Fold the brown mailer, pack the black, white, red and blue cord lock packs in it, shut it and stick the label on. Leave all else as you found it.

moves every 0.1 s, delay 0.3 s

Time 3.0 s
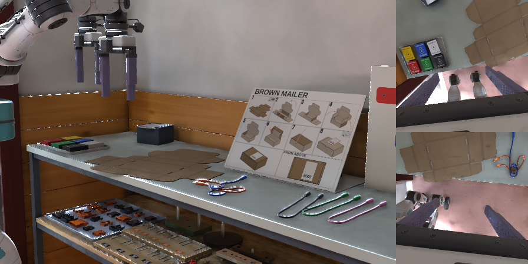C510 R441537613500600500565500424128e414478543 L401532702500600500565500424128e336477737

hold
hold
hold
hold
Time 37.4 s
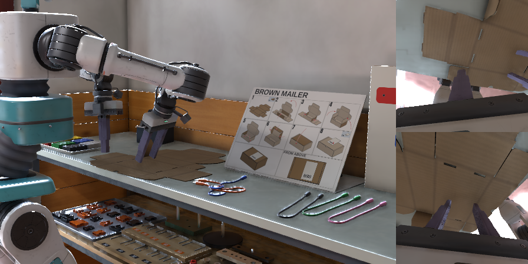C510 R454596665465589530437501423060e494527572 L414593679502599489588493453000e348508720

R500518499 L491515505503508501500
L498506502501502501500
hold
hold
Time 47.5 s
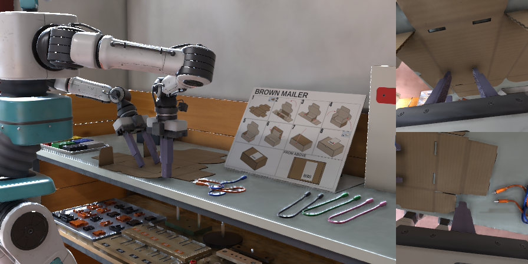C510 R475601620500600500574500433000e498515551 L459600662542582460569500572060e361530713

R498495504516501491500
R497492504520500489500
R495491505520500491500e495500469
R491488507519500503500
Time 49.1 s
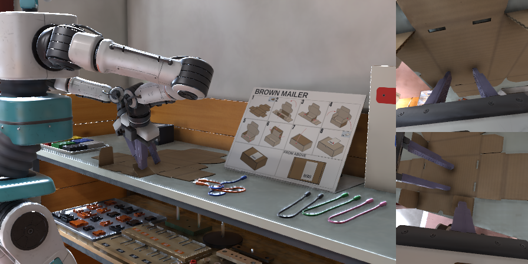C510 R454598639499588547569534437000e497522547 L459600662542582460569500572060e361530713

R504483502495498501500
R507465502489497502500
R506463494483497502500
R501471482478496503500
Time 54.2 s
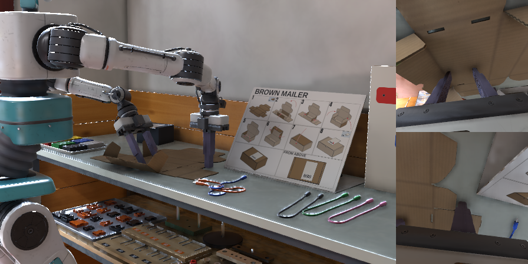C510 R509601658500600500577500436000e492516587 L460600663543581461568500574059e361530713

R494502506
R494500505
R495496504
R495491505
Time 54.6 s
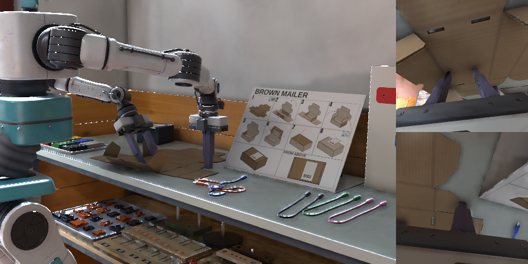C510 R508602660501600500578499437000e491517589 L460600663543581461568500574059e361530713

R495489505
R499494501
R504502498
R505509497
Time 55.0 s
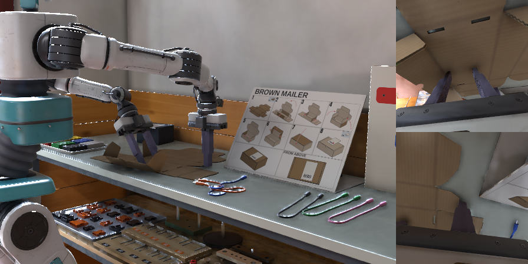C510 R508599660502600499578498437000e491515590 L460600663543581461568500574059e361530713

R504512498
R498509502
R494503506501500500500
R495498506508500495500
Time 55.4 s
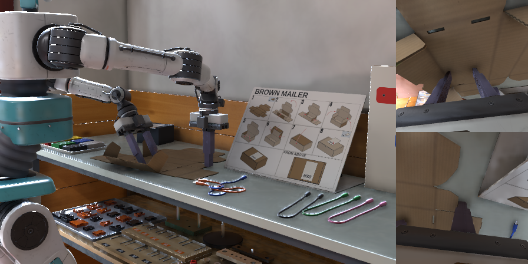C510 R509601659501600500578500437000e491517589 L460600663543581461568500574059e361530713

R496494505517500491500
R495491505521500491500e517491452
R494490505521500493500
R490487508519500504500
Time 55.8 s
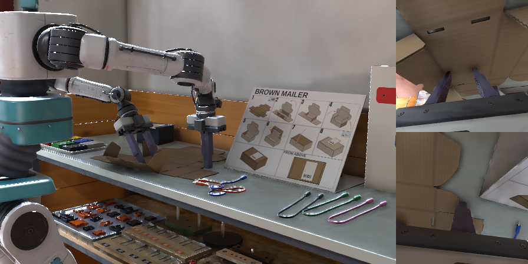C510 R508601660509599512578500437000e495516580 L460600663543581461568500574059e361530713

R485484512517500515500
R479483517514500517500
R474486521510499514500
R470495523505499508500
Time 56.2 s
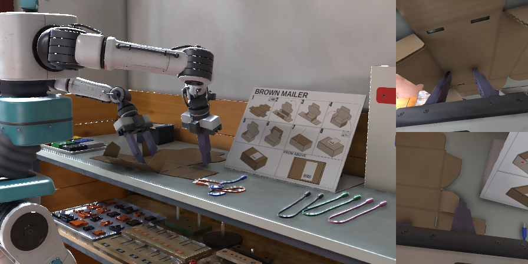C510 R506595662508592538576519438000e498515563 L460600663543582461568500574059e361530713

R476499521
R477506519
R480514517
R484521514
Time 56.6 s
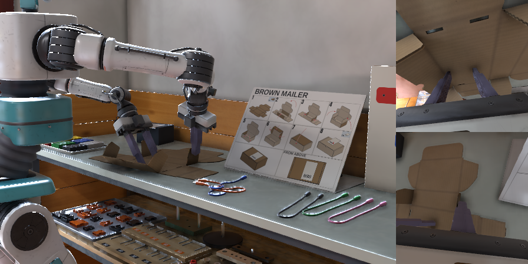C510 R494591671497588547573533441000e498516566 L460600663543582461568500574059e361530713

R488522511
R493514506
R498505503
hold
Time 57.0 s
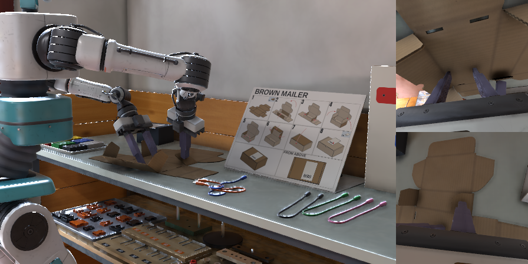C510 R487598677497588547573533441000e496520573 L460600663543582461568500574059e361530713

hold
R499484498495498501500
R500467496490496501500
R507462499488496498500
R516468503487497495500
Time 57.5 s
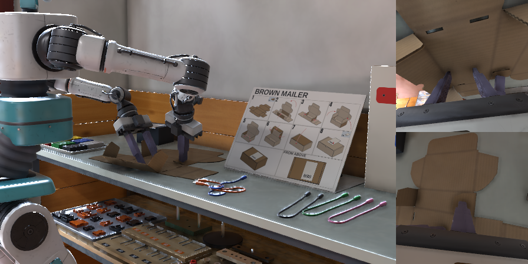C510 R486598677497589546573533441000e496519575 L460600663543582461568500574059e361530713

R529483512489498490500
R538498519492500487500
R532513516494501489500
R521522509497500492500
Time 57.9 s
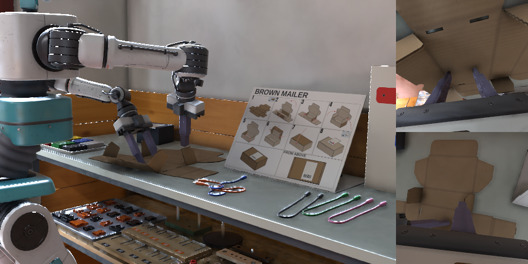C510 R491583678500596529578518440000e493509586 L460600663543582461568500574059e361530713

R509528503499500496500
R502526499
R496517493
R493505489
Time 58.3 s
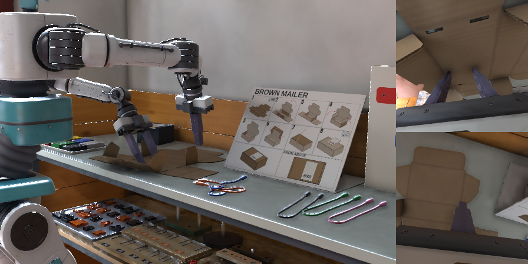C510 R502589683514597521579502439000e489512595 L460600663543582461568500574059e361530713

R493497490
R492495489
R490493488
R489492486
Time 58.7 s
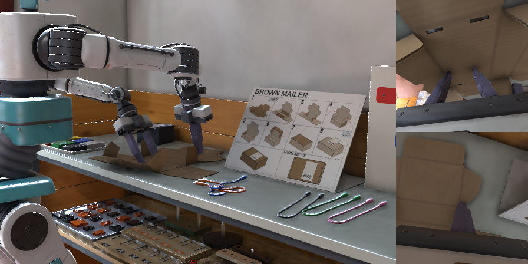C510 R500593680515596523579502439000e491512591 L460600663543582461568500573059e361530713

R487492483e506488489
R485494481e506491487
R484499479e506495485
R484503478
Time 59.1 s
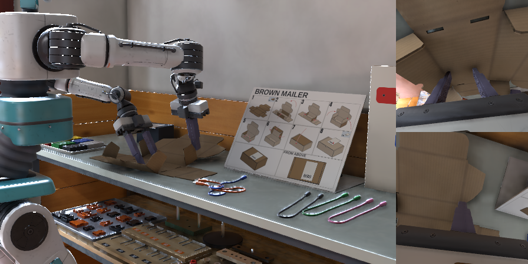C510 R497588676516596523579502439000e493508587 L459600662542582460569500573059e361530713

R485506478
R485509479
R488513482
R491515486
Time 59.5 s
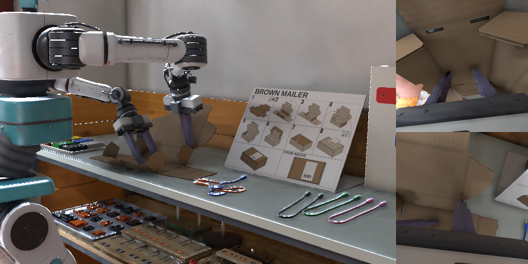C510 R491584669516596524579502439000e496505580 L459600662542581460569500573059e361530713

R495515491
hold
hold
hold
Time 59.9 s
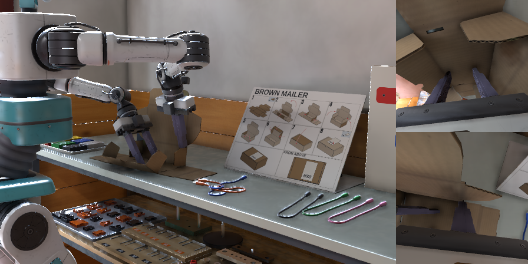C510 R486585663515596523579502439000e497506577 L459600662542581460569500573059e362530713

L494495501501500502513
L490474503
L491454505502500500500
L487453505503500502500
